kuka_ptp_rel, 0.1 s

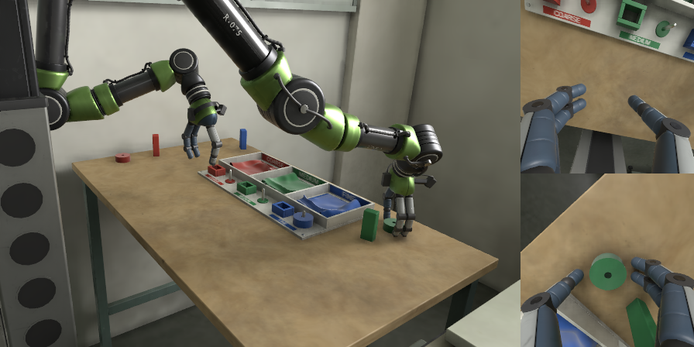R joints 15 35 43 41 -71 94, 670 -305 19, 0 0 -100, -50 -87 1, 67, tips 0 -43 146, 12 42 147, -12 41 147. L joints -16 -18 129 36 -91 123, 340 81 137, 0 -1 -100, 17 -98 1, 59, tips 0 39 146, 12 -38 147, -12 -37 146. Torso joints 696. Base. Camera -203 -893 513, 56 75 -35, 81 -59 4

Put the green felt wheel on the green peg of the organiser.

R: GRIP(59.8)
R: SET_thumb({thumb_x 0.0, thumb_y 2.6, thumb_z 0.0})
R: SET_index({index_x 0.0, index_y -2.7, index_z 0.0})
R: SET_middle({middle_x 0.0, middle_y -2.7, middle_z 0.0})
L: GRIP(59.9)
